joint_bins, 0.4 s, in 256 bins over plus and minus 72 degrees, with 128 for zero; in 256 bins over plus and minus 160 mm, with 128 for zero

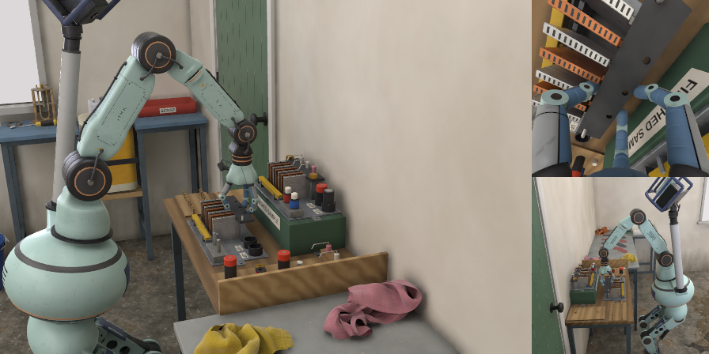R joints -5 17 113 3 40 3, 412 48 71, -2 5 -100, 100 -1 -2, 51, tips 0 -42 147, 24 17 145, -23 17 145. Torso joints 214. Base. Camera -87 -1645 782, 31 89 -33, 94 -33 -1

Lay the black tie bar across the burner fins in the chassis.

128 126 127 128 131 128 135 128 122 127 138 133 129 118 132 129 128 128 128 128
